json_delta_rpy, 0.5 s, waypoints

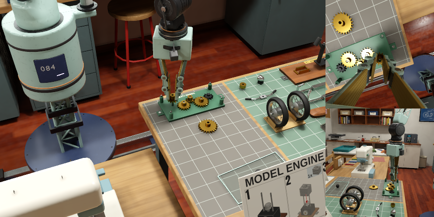R 556 369 72, 0 0 -100, -47 -88 0, 17. Camera 1496 -24 907, -70 26 -67, 37 93 -1

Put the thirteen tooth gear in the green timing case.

{"arm": {"position": {"x": -0.6, "y": 0.1, "z": -5.7}, "rotation": {"roll": 0.1, "pitch": -0.1, "yaw": 0.0}, "grip": 0.06}}
